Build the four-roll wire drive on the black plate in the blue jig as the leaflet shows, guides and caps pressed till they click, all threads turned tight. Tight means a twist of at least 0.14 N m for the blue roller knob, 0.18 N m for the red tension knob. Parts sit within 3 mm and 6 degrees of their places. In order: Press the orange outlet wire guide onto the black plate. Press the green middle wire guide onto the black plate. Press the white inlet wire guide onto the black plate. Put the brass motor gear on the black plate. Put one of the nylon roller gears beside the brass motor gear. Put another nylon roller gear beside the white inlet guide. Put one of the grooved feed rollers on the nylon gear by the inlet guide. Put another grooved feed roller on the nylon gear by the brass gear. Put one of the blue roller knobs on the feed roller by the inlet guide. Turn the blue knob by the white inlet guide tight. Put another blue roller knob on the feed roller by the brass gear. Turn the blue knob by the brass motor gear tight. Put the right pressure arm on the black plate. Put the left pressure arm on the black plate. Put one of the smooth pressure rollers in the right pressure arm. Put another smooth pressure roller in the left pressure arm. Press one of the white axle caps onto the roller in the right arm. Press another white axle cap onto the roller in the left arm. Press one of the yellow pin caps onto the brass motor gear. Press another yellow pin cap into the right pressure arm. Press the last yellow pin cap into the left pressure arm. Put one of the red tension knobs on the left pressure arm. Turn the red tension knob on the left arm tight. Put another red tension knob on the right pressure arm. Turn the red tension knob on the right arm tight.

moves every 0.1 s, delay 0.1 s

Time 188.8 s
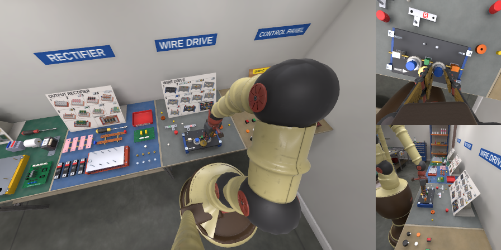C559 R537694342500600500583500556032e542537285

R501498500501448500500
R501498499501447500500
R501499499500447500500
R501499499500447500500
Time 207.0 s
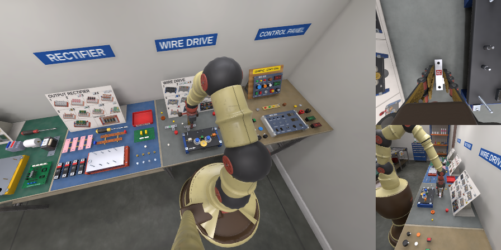C559 R508715376500600500520500402024e525558321

hold
hold
hold
hold
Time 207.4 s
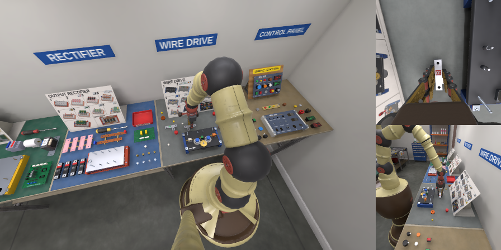C559 R509715376500600500520500402020e525558321

hold
hold
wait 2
R501487499
R503474498
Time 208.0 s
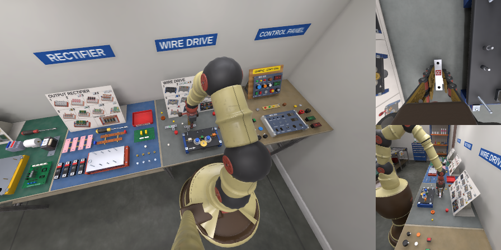C559 R509715376500600500520500402019e525558321

R512463494
R522462487
R532464483500500501500
R540469480
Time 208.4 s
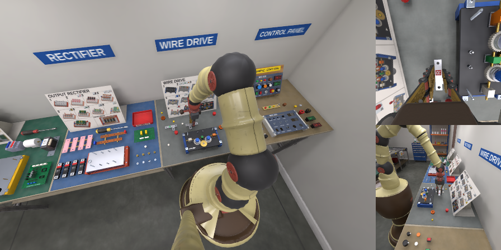C559 R513703374500600501520501402019e530549312

R543475478499499500500
R542480478
R538486481
R532491484
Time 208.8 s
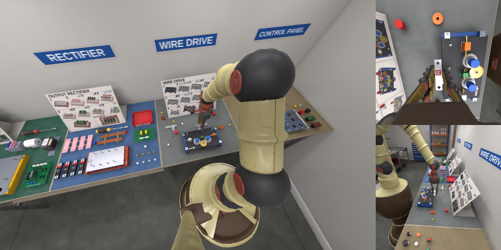C559 R529692365499600501521501402019e539541299

R524497488
R517502491
R509504495
R503505498
